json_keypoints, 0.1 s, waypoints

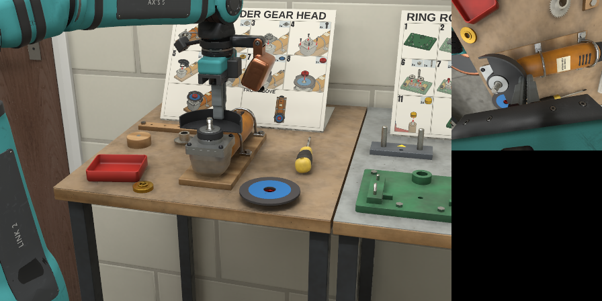R 432 -272 122, 0 0 -100, 97 -26 0, 4. Camera -780 -347 532, 92 5 -38, 4 -100 -3
{"arm": {"points": [432.0, -272.1, 241.9, 420.1, -268.7, 122.0, 443.1, -274.9, 121.9]}}

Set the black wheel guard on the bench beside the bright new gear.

{"arm": {"points": [432.3, -271.5, 267.8, 422.4, -268.5, 147.8, 441.7, -273.8, 147.7]}}
